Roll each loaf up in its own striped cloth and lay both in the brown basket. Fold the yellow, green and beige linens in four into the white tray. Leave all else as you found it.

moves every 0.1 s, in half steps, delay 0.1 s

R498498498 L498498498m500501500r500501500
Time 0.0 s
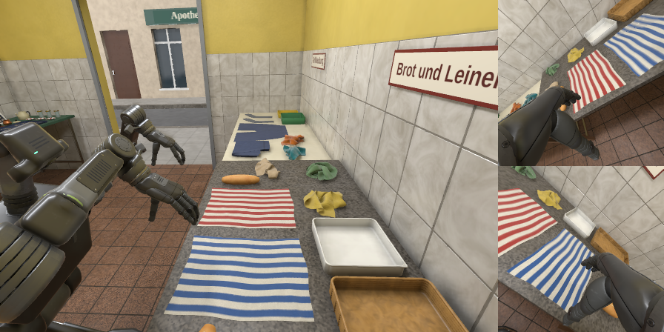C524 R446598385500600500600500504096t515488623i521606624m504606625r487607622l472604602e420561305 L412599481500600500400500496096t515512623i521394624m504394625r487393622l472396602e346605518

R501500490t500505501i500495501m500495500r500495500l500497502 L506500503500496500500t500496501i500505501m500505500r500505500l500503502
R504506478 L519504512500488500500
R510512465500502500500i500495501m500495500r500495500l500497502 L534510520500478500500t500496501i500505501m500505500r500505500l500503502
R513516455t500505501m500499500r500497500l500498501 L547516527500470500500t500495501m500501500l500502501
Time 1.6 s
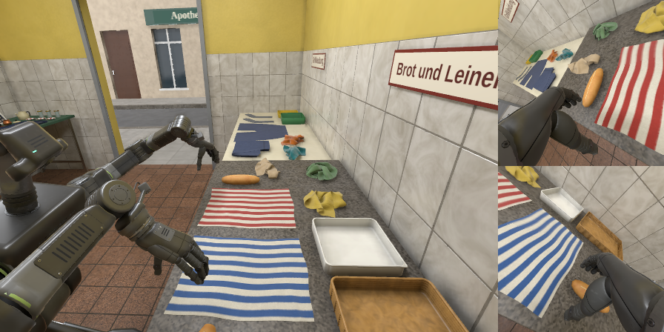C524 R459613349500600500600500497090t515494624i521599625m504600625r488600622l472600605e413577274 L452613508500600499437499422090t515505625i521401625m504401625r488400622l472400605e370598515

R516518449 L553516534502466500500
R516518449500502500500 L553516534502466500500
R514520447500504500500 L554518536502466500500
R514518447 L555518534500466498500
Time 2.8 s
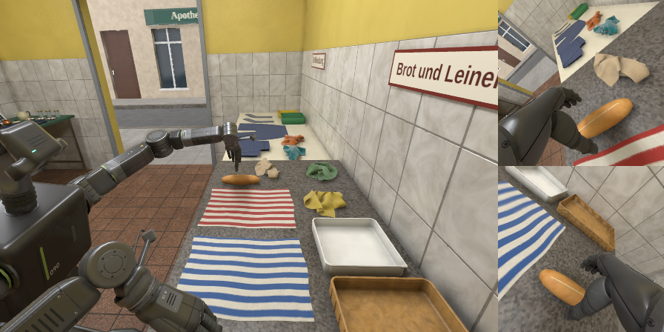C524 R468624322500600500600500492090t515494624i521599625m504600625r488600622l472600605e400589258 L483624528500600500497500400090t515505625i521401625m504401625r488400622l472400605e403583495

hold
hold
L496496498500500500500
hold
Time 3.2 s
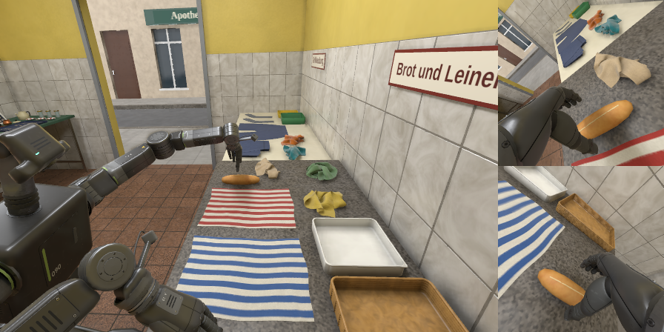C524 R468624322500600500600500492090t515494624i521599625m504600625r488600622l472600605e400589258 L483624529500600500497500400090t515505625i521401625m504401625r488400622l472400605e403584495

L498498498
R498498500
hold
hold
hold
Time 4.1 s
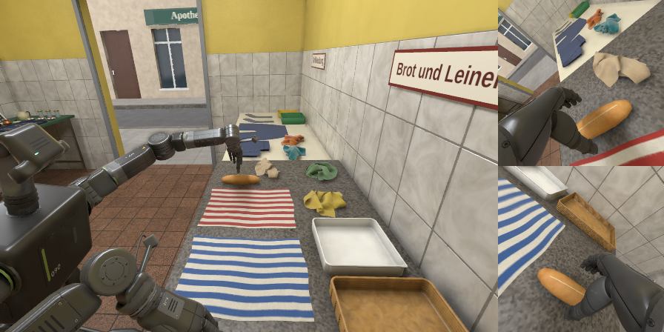C524 R469628321500600500600500492090t515494624i521599625m504600625r488600622l472600605e400591258 L484628529500600500497500400090t515505625i521401625m504401625r488400622l472400605e404586495

R507544495 L508542505
R502544496 L502544502
R498544498 L498542500
R496542500 L498542500e502510500
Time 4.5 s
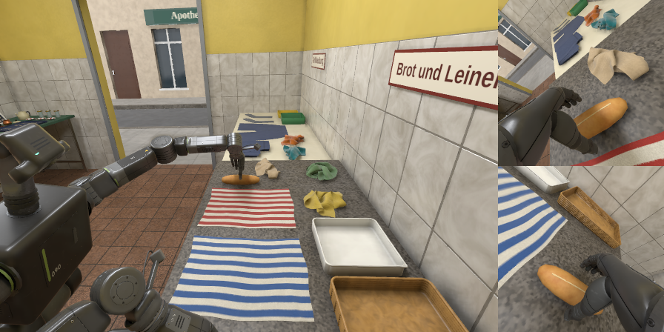C524 R470638320500600500600500492090t515494624i521599625m504600625r488600622l472600605e400595257 L485638530500600500497500400090t515505625i521401625m504401625r488400622l472400605e405590495

R498534500 L498532498e504500496
R498524500 L498520498
L498508498
R498502500502500500500
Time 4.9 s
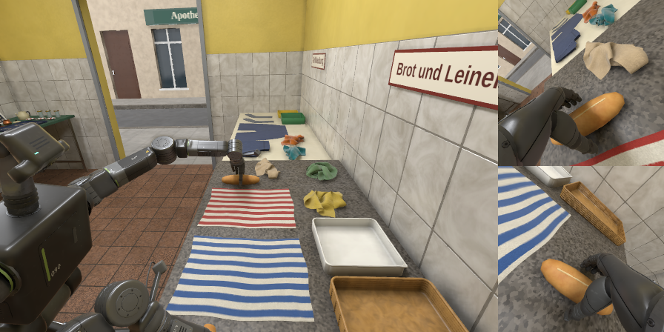C524 R470643321500600500600500492090t515494624i521599625m504600625r488600622l472600605e400597257 L486643530500600500497500400090t515505625i521401625m504401625r488400622l472400605e405590495

hold
R498498498
hold
hold
L496496500
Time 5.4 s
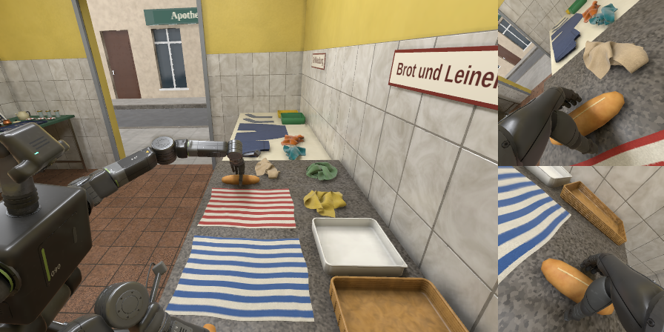C524 R470643321500600501600500492090t515494624i521599625m504600625r488600622l472600605e400597256 L486643530500600500497500400090t515505625i521401625m504401625r488400622l472400605e405590495

L496494498
hold
hold
hold
Rt500505500i500494500m500495500r500495500l500499501 Lt500496500i500506500m500505500r500505500l500501501
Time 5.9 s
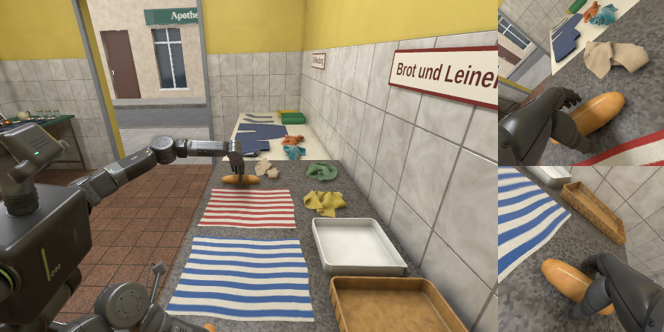C524 R470643321500600501600500492090t515494624i521599625m504600625r488600622l472600605e400597256 L485643530500600500497500400090t515505625i521401625m504401625r488400622l472400605e405590495

hold
Ri500494500m500495500r500495500l501497501 Li500505500m500505500r500505500l501503501
Rt500504500i500494500m500495500r500495500l501495502 Lt500497500i500505500m500505500r500505500l501505502
Rt500504500i500494500m500495500r500495500l500495502 Lt500497500i500506500m500505500r500505500l500505502
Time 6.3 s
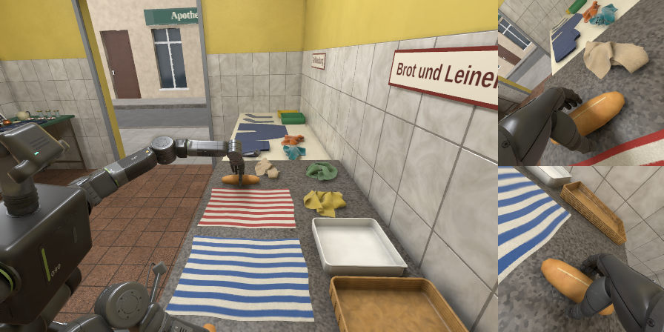C524 R470643321500600501600500492077t515500625i521591625m504593625r488593622l473594607e400597256 L485643530500600500497500400079t515501625i521408625m504407625r488406622l473406607e405590495

Rt500504500i500494500m500495500r500495500l499494502 Lt500497500m500505500r500505500l499506502
Rt500504500i500494500m500495500r500495500l499494501 Lt500497500i500505500m500505500r500505500l499506501
Rt500504500i500494500m500495500r500495500l500497500 Lt500497499i500505500m500505500r500505500l500503500
Rt500504500i500499500m500495500r500495500l500501499 Li500501500m500505500r500505500l500499499
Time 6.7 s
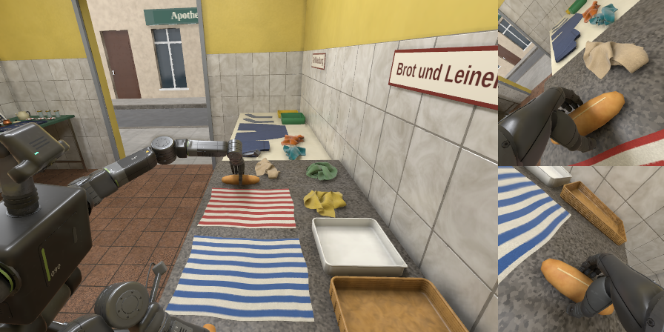C524 R470643321500600501600500492065t515505625i521584625m504587625r488587622l473583611e400597256 L485643530500600500497500400068t515497625i521414625m504413625r488413622l473417611e405590495

Rt500504500m500495500r500495500l499503498 Lt500496500i500499500m500505500r500505500l499497498
Rt500504500m500495500r500495500l499503498 Lt500494500m500505500r500505500l499497498
Rt500504500m500495500r500495500l499503498 Lt500494500m500505500r500505500l499497498
Rt500505500m499500500r500495500l499508498 Lt500495500m500505500r500505500l499492498
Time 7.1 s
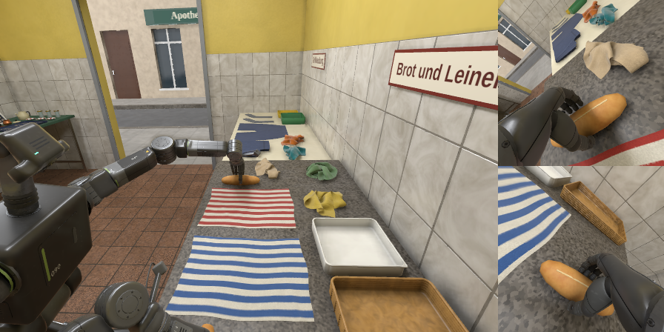C524 R470643321500600501600500492059t515509625i521584625m504582625r488581622l473582611e400597256 L485643530500600500497500400061t515492624i521413625m504418625r488418622l473418611e405590495

Rt500504500i500497500m500499500r500497500 Lt500497500i500502500m500501500r500501500
Rt500508499i500495500r500499500 Lt500492500i500504500r500501500
Rt500508499m500498499r500499500 Lt500490500i500505500m500501499
Rt500509499i500495500m500496499 Lt499490500i500505500m500504499
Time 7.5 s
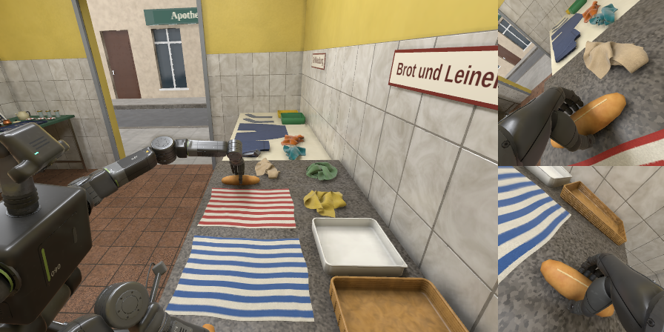C524 R470643321500600501600500492056t516511624i521582625m504582625r488580622l472590609e400597256 L485643530500600500497500400057t516490624i521417625m504418625r488419622l472410609e405590495

Ri500495500r500498500 Li500504500m500506499
Rt499508500i500495500m500496500 Li500504500
Rt499508500i500495500m500496500 Lr500502500
Rt500509500r500498499 Lt499492499m500506499
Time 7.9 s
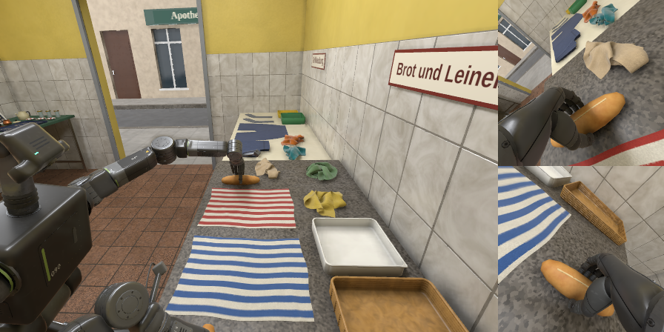C524 R470643321500600501600500492053t515512624i521580625m504580625r487579622l472590609e400597256 L485643530500600500497500400054t515488625i521419625m504420625r487419622l472410609e405590495

Li500503500r500502500
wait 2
Lt499492500r500502499
R498492500t500508499i500495499m500496499 L496486498
R498480502 L497464494t499491499i500503499m500506499r500502500
R498464504 L498448486500504500500
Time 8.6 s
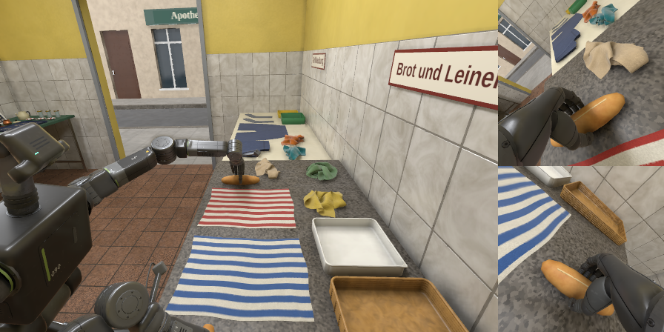C524 R470643321500600501600500492050t516514624i521579625m504579625r487578621l472590609e400596256 L485642530500600500497500400051t515487625i521420625m504421625r487421621l472410609e405588495

R497452508498500500500 L499444476498510500500
R498452518 L497452472498518500500
R500460532 L497468472500526498500i500502500r500502500
R501472544500498500500 L497482470500532498500
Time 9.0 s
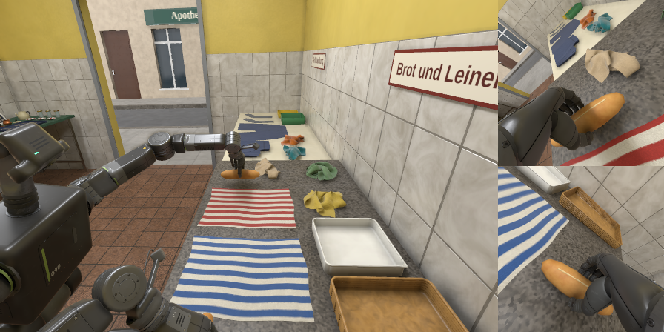C524 R470634324500600500600500492049t516514624i521578625m504578625r487578621l472590609e403592259 L485631525500600499488499401049t515486624i521421625m504422625r487422622l472410609e401584497

R503482549t500508499i500495500m500496500e533476532 L495486469500532500500
R504488551 L496486465500534500500
R504490551 L494488463500534500500r501503499
R504492553 L492490463500532500500
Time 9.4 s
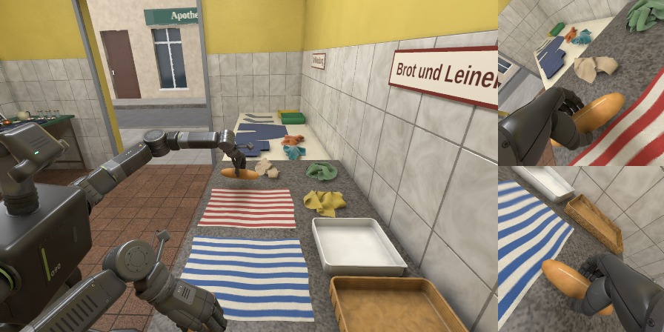C524 R471630334500600500600500493048t516515624i521578625m504578626r488577621l472590609e411588267 L485629518500600500464500407049t515485624i521421625m504422625r487422622l472410609e395583501

R504492553 L492490463500532500500
R504494551500498498500 L494490463498532500500
R504494551 L494492463498532500500
R504496551 L494492463500534500500
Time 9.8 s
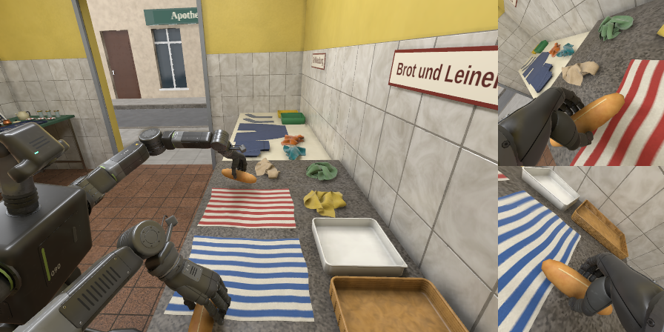C524 R473630346500600500600500493048t515515624i521578625m504578626r488577621l472590609e417586275 L484628510500600499443500418048t515485624i521422625m504423625r488423621l472410609e390583504

R504496551 L494494463500532500500
R504498551 L494496463500532500500
R504498551 L494496461500532500500
R504498551 L492498461500532500500
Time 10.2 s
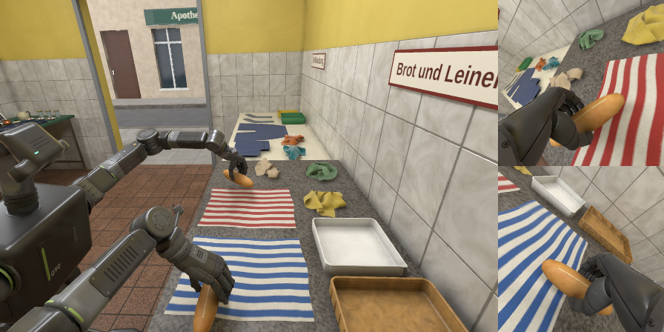C524 R474629357500600500600500493048t515515624i521578625m504578626r488577621l472590609e424585285 L483628503500600500425500434048t515485624i521422625m504423625r488423621l472410609e387584506

R504500551 L492498459500534500500
R504502551 L492500459500534500500e493512507
R504502551500498500500 L493502457498532500500e493514507
R504502551 L495504455498532500500e495512506
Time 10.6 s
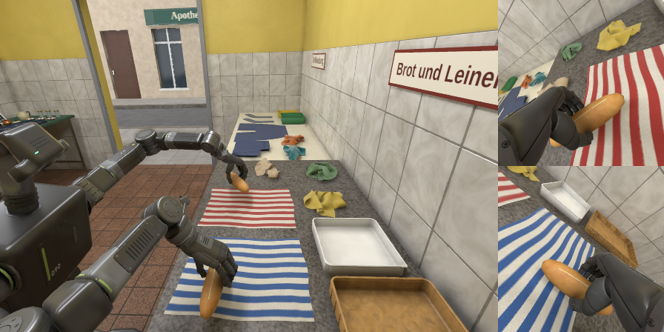C524 R475630369500600500600500494047t515515624i521578625m504578626r488577621l472590609e428584295 L482628494500600500411500455048t515485624i521422625m504423625r488423621l472410609e384586508

R504502551 L495504457500532500500
R502506551 L494506459500532500500
R503508549 L494510461500532500500
R503512547 L494512463500532500500
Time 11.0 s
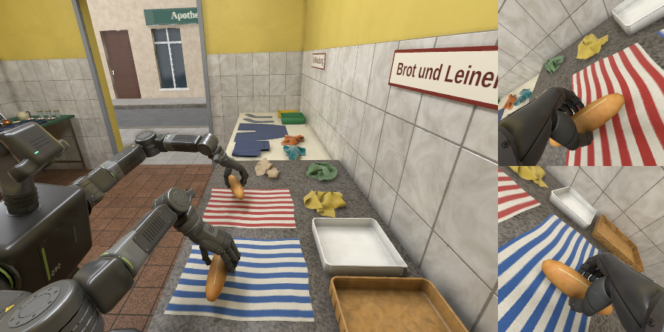C524 R476632380500600499600500494047t515515624i521578625m504578626r488577621l472590609e432584305 L482630486499600500403499477048t515485624i521422625m504423625r488423621l472410609e384587508

R503516547500498498500 L496514465500534500500
R502524538 L497518470500530500500
R499532524 L497524474498524500500
R497532510502500500500 L496530479498514500500e504502498
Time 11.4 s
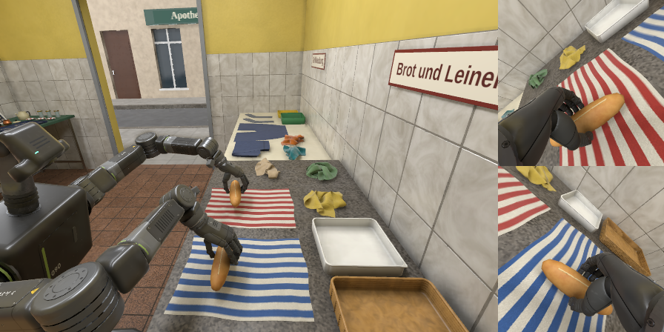C524 R477636389501600499600499495047t515515624i521578625m504578626r488577621l472590609e434587313 L481635479499600500400499500048t515485624i521422625m504423625r488423621l472410609e384589509

R498526502 L497534488500506500500e502498498
R498514498 L499524492e504502498
Re500498502 Lr499501500
hold
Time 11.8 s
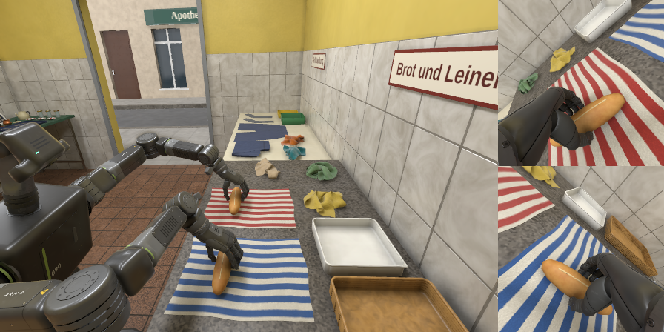C524 R477642390500600500600500495047t515515624i521578625m504578626r488577621l472590609e434589313 L481641477499600500400499505048t515485624i521422625m504423625r488423621l472410609e384589509

R496496500
hold
R498500498 L498500498500500498500
L498502498
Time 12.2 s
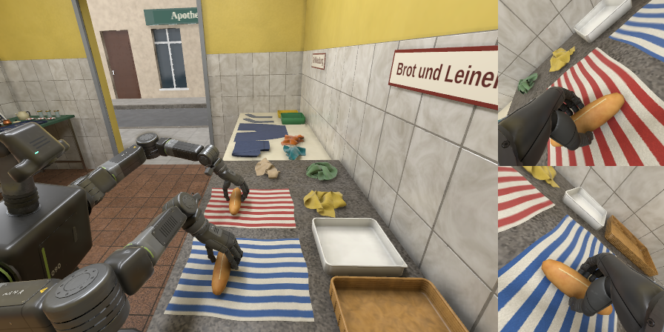C524 R477642390500600500600500495047t515515624i521578625m504578626r488577621l472590609e434588313 L481641477499600499400499505048t515485624i521422625m504423625r487423621l472410609e384589509

R498502498 L496504498
R498504498 L496502498
L496502498
L498498498
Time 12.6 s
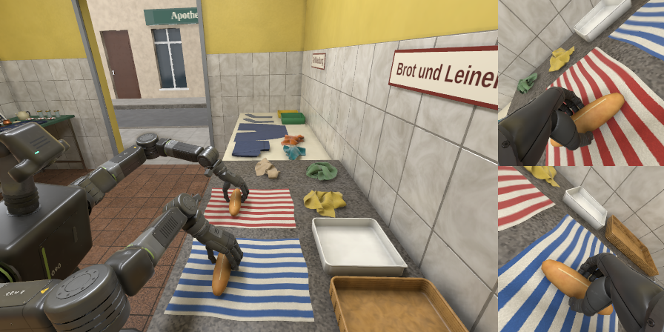C524 R477643390500600500600500495047t515515624i521578625m504578626r488577621l472590609e435589313 L481643477500600500400500505048t515485624i521422625m504423625r487423621l472410609e384589509

hold
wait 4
R496496496
hold
hold
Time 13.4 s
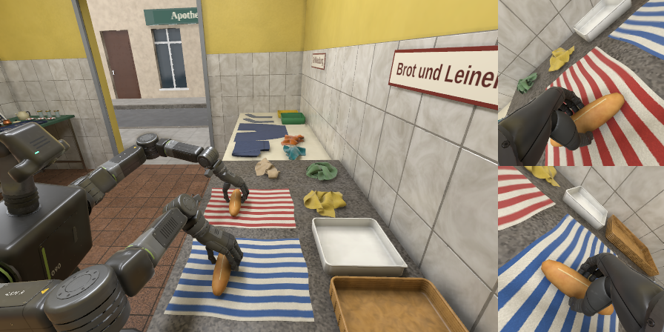C524 R477643390500600500600500495047t515515624i521578625m504578626r488577621l472590609e434589313 L481643477500600499400500505048t515485624i521422625m504423625r487423621l472410609e384589509

hold
R498498500t500504500i500498500m500498500 Lt499497500i500501500m501502500
Rt501500500i500499500m500499500 Lt500499500i500501500m500501500r500501500
R498498498t500499500i500501500m500501500r500501500l500501500 Lt500501500i500499500m500499500r500499500l500499500
Rt500499500i500502500m500502500r500502500l500502499 Lt500501500i500498500m500498500r500498500l500498499
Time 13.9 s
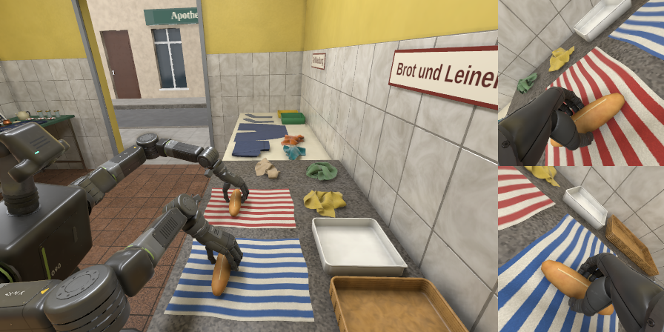C524 R477643390500600500600500495050t516513624i521578625m504578626r488578621l472590609e434589313 L481643477500600499400500505050t515487624i521422625m504422625r487423621l472410609e384589509

Rt500498500i500503500m500503500r500503500l500503499 Lt500502500i500497500m500497500r500497500l500497499
Rt500498500i500503500m500503500r500504500l500504499 L498498498t500502500i500497500m500497500r500497500l500496499
Rt500491500i500508500m500509500r500509500l500507497 Lt500509500i500492500m500491500r500490500l500493497
Rt499487500i500511500m500511500r500512501l500508497 Lt500513500i500490501m500489500r500488500l500492497
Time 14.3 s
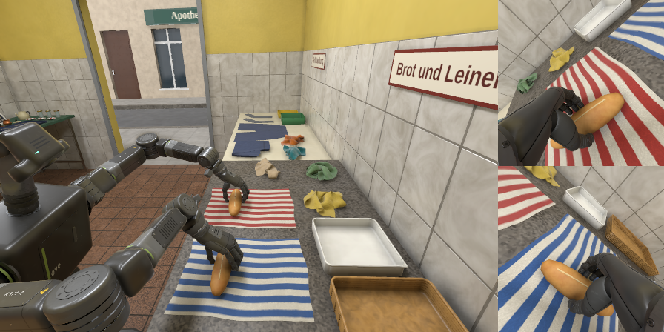C524 R477643390500600500600500495058t516510624i521583625m504583626r487583621l473593608e434589313 L481643477500600499400500505059t515491624i521417625m504417625r487418621l473407608e384589509

Rt499491500 Lt500509500
Rt500497500 Lt500503500i500496500l500497498
Rl499500500 Ll500501500
Rt500501500l500498501 Lt500499500l500502501
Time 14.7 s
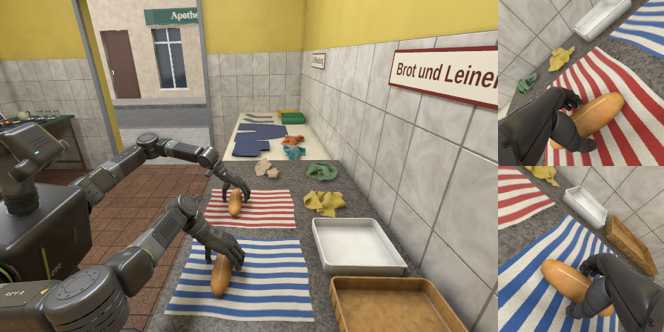C524 R477643390500600500600500495075t515501624i521592625m504591626r487592622l472599605e434589313 L481643477500600499400500505075t515499624i521409625m504409625r487408621l472402605e384589509

Rl500497502
Rl500496502 Ll500502501
Rl500496502 Ll500504502
hold
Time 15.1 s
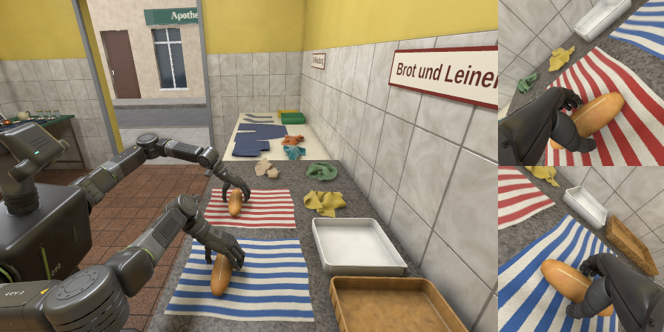C524 R477643390500600500600500495075t515502624i521592625m504591626r487592622l472594607e434589313 L481643477500600499400500505075t515499624i521409625m504409625r487408621l472404607e384589509

Ll500502501
R498488498t500506500i500494500m500495500r500495500l500496502 L498484498t500495500i500506500m500506500r501506500l500510502
R498474500t500511500i500489500m500489500r500490500l500490502 L498464498502500498500t500489500i500512500m500511500r501512500l500511502
R498454500t500512500i500488500m500488500r500489500l500489501 L495440491t500488500i500512500m500512500r500512500l500511501
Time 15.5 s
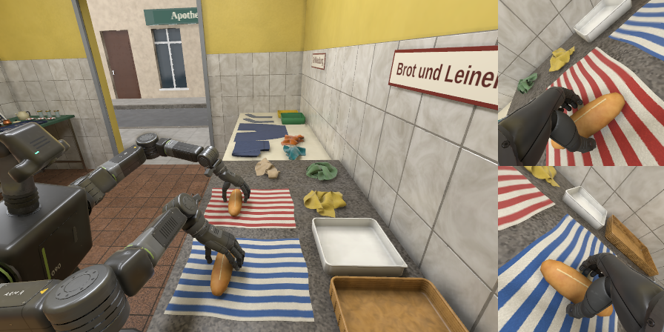C524 R477641390500600500600500495064t515507624i521586625m504587626r487587622l472589609e434588313 L481640477501600500400501505065t515494624i521415625m504414625r488414621l472415610e384588509

R498438498500500500500t500511500i500488500m500488500r500488500l500488500 L488426481t500489500i500512500m500512500r500512500l500511500
R491436487t500510500i500488500m500488500r500488500l500490500 L474432463t500490500i500511500m500511500r500511500l500509500
R479450470t500509500i500495500m500494500r500495500l500495500 L456458441t500490500i500505500m500505500r500505500l500503500
R469468454t500502500i500496500m500495500r500495500l500496500 L444480425t500497500i500504500m500504500r500504500l500503500
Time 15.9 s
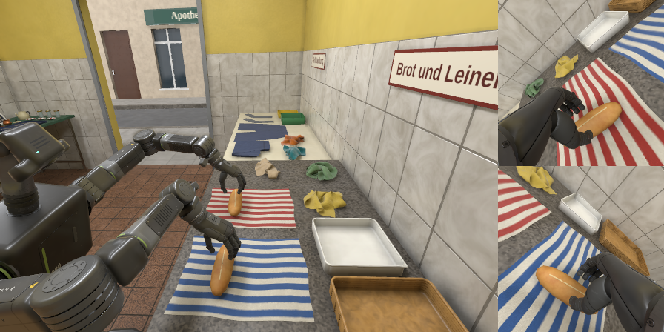C524 R475629388500600500600500495037t515520625i521572625m504572626r487574622l472575609e432582311 L476627470501600500400501505038t515480625i521428625m504427625r488427621l472425610e382584508

R462480445t500503500i500498500 L440490419t500497500m500502500
R456488443m500498499 L443496417i500503500
R452494442500500502500t500507499i500495499m500498499 L447502416500502502500t500493498i500505499m500503499
R449502448t500501500i500499500m500500499 L453508414t500499500i500501500m500501500
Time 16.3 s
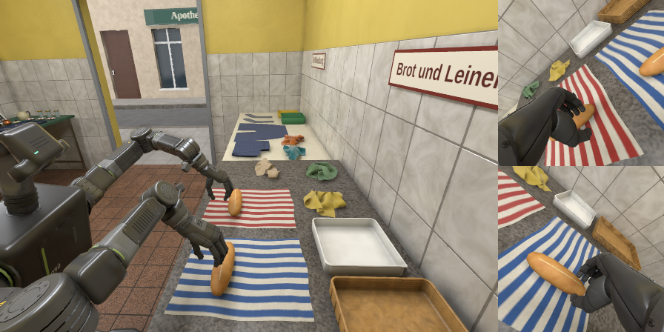C524 R467627376500600500600500495031t515523624i521569625m504570625r487571622l472573609e428580298 L465627452501600501400501505031t515477624i521431625m504430625r488429621l472427610e381580507

R449510452i500501500m500501500 L455516413i500498500
R448522456 L459524413t500502501e537480472
R450532462t500499500 L461528413m500499500e544482469
R453538469 L467532418e548482463
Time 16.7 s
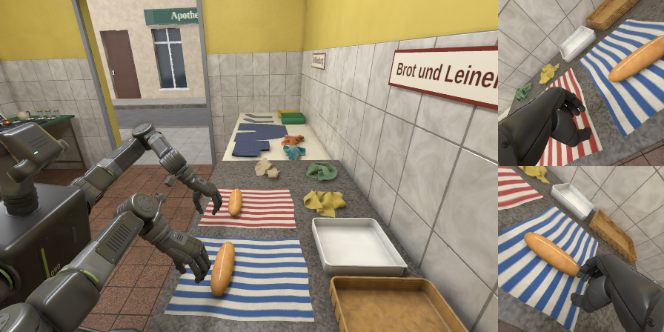C524 R456631367500600500600500495032t515523624i521570625m504570625r487571622l472573609e425582289 L456632434500600501400500505032t515477625i521430625m504430625r488429621l472427610e388576502

R456538475 L472534426500500500500e549482459
R466534482 L478530439e544490463
R473526487 L485524454
R483516492 L491514473
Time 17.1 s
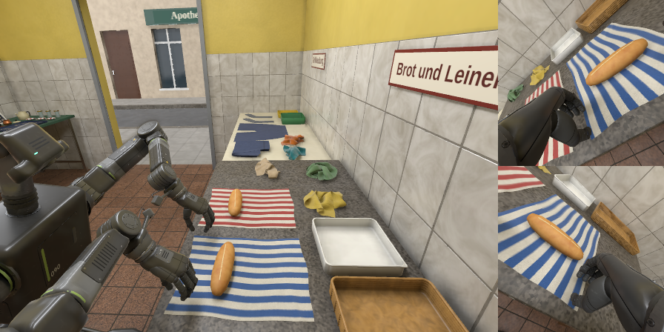C524 R449639363500600500600500495032t515523624i521570625m504570625r487571622l472573609e424586284 L452639421500600501400500505032t515477625i521429625m504429625r488429621l472427610e398573494

L495504489
hold
L498498500
hold
hold
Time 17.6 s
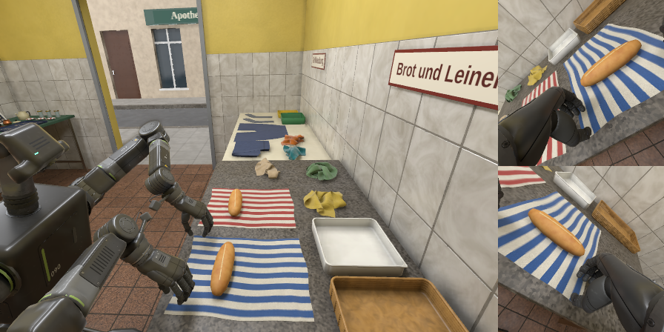C524 R448640362499600500600501495032t515523624i521570625m504570625r487571622l472573609e424586284 L451640419500600501400500505032t515477625i521429625m504429625r488429621l472427610e399573493

hold
R500498500
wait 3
R498508500 L500508500
R500518500 L502518500
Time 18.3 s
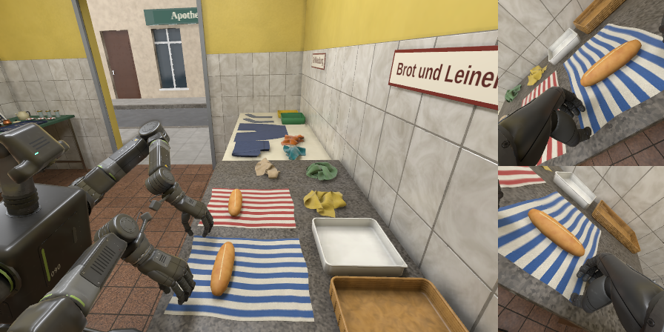C524 R448640362499600500600501495032t515523624i521570625m504570625r487571622l472573609e424586284 L451640419500600501400500505032t515477625i521429625m504429625r488429621l472427610e399573493

R500522500 L502524500
R500520500500500498500 L504520500498498500500
R498512500 L500512500
L498502500500500500500
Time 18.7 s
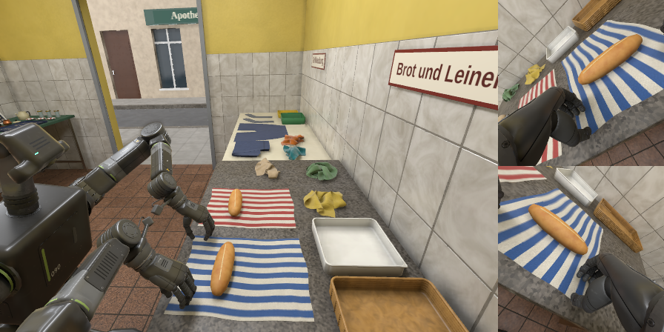C524 R449645362500600500600500495032t515523624i521570625m504570625r487571622l472573609e425589285 L452645420500600500400500505032t515477625i521429625m504429625r488429621l472427610e401575493

R498498500
hold
L500498498
R498502500 L500502498
R498504500 L498504500
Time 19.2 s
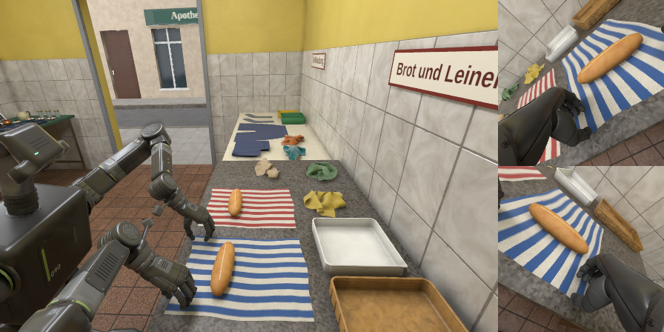C524 R449645362500600500600500495032t515523624i521570625m504570625r487571622l472573609e425589285 L452645420500600500400500505032t515477625i521429625m504429625r488429621l472427610e401575493

R498504500 L498504500
R498504500 L498504500
R498506500 L498504500
R498506500 L498504500
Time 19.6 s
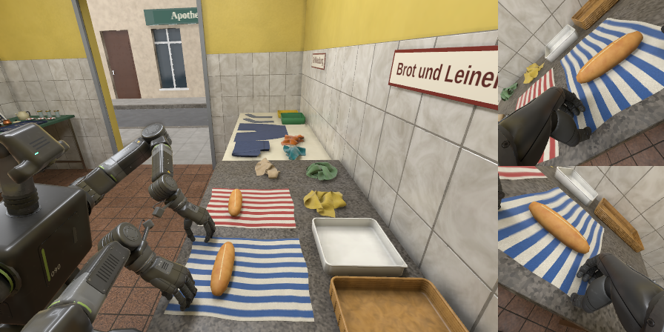C524 R449646363500600500600500495032t515523624i521570625m504570625r487571622l472573609e425590285 L452646420500600500400500505032t515477625i521429625m504429625r488429621l472427610e401575493

R498504500 L498504500
R498504500 L498504500
hold
L498502500
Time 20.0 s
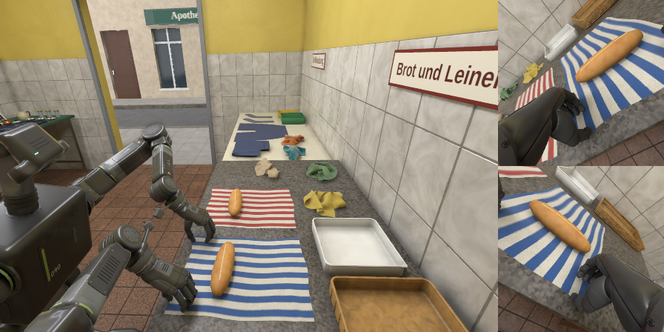C524 R449647363500600500600500495032t515523624i521570625m504570625r487571622l472573609e425590285 L452647420500600500400500505032t515477625i521429625m504429625r488429621l472427610e401576493

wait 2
R498502498
L498504500
R498504498
Rm501500500
hold
Rm501500501
hold
Ri499500501m500500501
hold
Rt500505500i500495500m499495500r500494500l501495500 Lt500495500i500504500m500505500r500505500l500505500
Ri500494500
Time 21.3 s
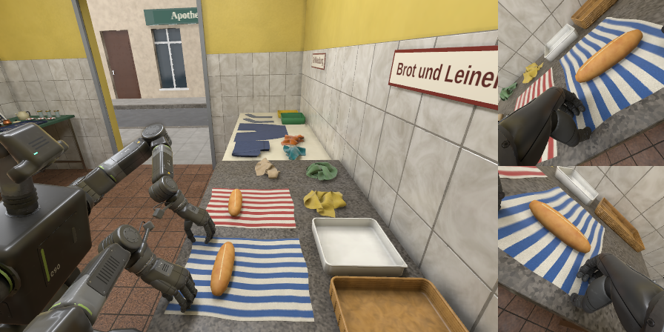C524 R449647363501600500600499495031t515523624i521570626m504570626r487571622l472573609e425591285 L452647420500600500400500505032t515477624i521430625m504430625r488429621l472428610e402576492

Rt500505500i500493500m500494500r500494500l500495500 Lt500494500i500504500m500505500r500505500l500505500
Rt500505500i500494500m500495500r500494500l500495500 Lt501495500i500504500m500505500r500505500l501506500
Ri500493500m500495500r500494500l500495500 Lt501495500i500504500m500505500r500505500l501506500
Rt500504500i500493500m500494500r500494500l500494500 Lt501495500i500505500m500505500r500505500l500506500
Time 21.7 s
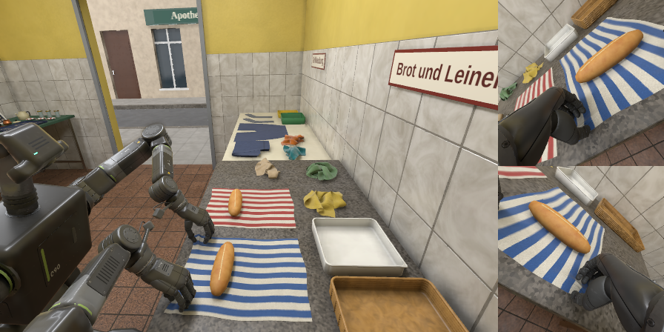C524 R449647363501600500600499495019t515529624i521563626m504563625r487563622l472566609e425591285 L452647419500600500400500505021t514472625i521435625m504436625r488436622l472435610e402576492

Rt500504500i500493500m500495500r500494499l500495500 Lt500495500i500505500m500505500r500505500l500506500
Rt500505500i500493499m500494500r500494499l500495500 Lt500495500i500505500m500505500r500505500l500506500
R496504500500500502500t500505500i500492499m500494500r500494500l500494500 Lt500494500i500505500m500505500r500505500l500506500
Rt499505500i500493499m500494500r500495500l500494500 Lt501494500i500505500m500505500r500505500l500506499
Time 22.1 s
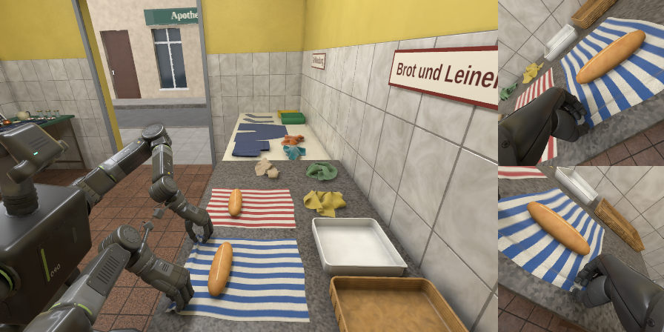C524 R449647363501600500600499495007t516534625i521555626m504556626r487555621l472560609e425591285 L452647419500600500400500505011t514467625i521441625m504442625r488443622l472443610e402576492

Rt500506500m500494500r500495500l500494500 Lt501494500i500505500m500505500r500505500l500506499
Rt500507500i500495499m500499500r500495500l500494500 Lt501493500i500505500m500506500r500505500l500506500
R496506498t500511497i500495498m500496498r500496500l500494500 L498504500t500493500i500506500m500506500r500505500
Rt502525490i499487495m501491496 Lt500492499i500506499m500506499r500505500
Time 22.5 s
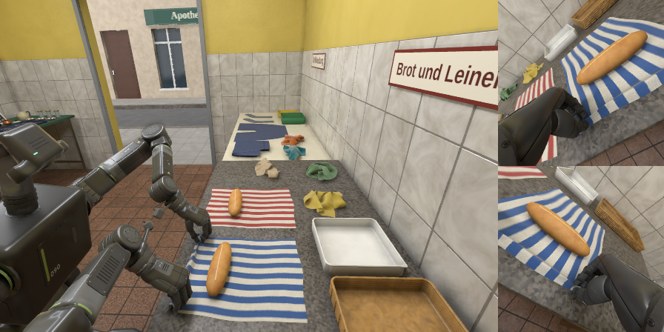C524 R449647363501600500600500495002t515535626i521550626m504554626r487549622l472552610e425591285 L452647419500600500400500505000t515462625i521446626m504448626r488449622l472450609e402576492

R498506498t504536482i498481491m501487494 Lt500497499i500507498m500505499
R498504498t504539480i497479490m501487494 L498504502t502482494i499509497m501506498
Rt504537481 Lt504469486i498515493m501508495
Lt505459479i498520490m501511493
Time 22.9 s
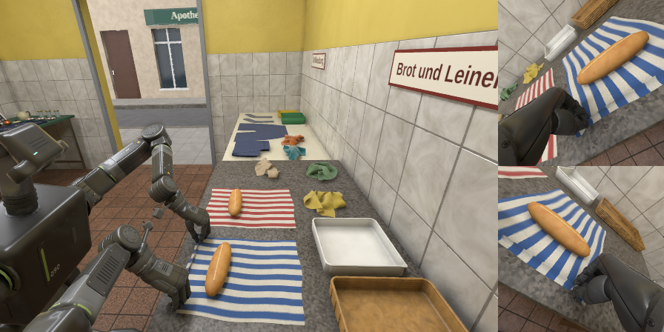C524 R449647363500600500600500495000t515537625i521550626m502549625r487547622l472549610e425591285 L452647419500600500400500505000t515461626i521449626m504451626r488453622l472452610e402576492

Li499521490
L498504502
R498504498 L498506502t505464481
Lm503510495
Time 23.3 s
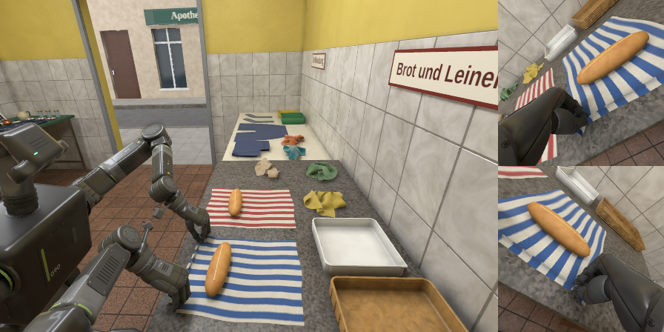C524 R449647363500600500600500495000t515537625i521550625m502549625r487547622l472549610e425591285 L452647419501600500400501505000t515456624i521446627m502451625r488453622l472452610e402576492

Lt505465481
R500506498
hold
hold
